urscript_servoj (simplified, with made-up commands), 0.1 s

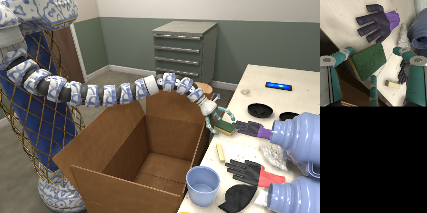R joints -14 21 -13 10 -41 -22 99, 992 201 39, 74 -2 -68, 31 -88 37, 101, tips 0 -60 147, 50 29 147, -51 29 147. Torso joints 353. Camera 1111 -684 680, -40 75 -52, 90 44 -6
servoj([-0.2528, 0.3603, -0.2279, 0.1795, -0.7142, -0.3882, 1.7232])
rq_move(73)
set_thumb([0.000, -0.060, 0.147])
set_index([0.050, 0.029, 0.147])
set_middle([-0.051, 0.029, 0.147])
set_torso([0.353])

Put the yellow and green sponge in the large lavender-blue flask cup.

servoj([-0.2292, 0.3563, -0.2419, 0.1898, -0.6943, -0.4069, 1.6839])
rq_move(80)
set_thumb([0.000, -0.057, 0.147])
set_index([0.049, 0.029, 0.147])
set_middle([-0.049, 0.029, 0.147])
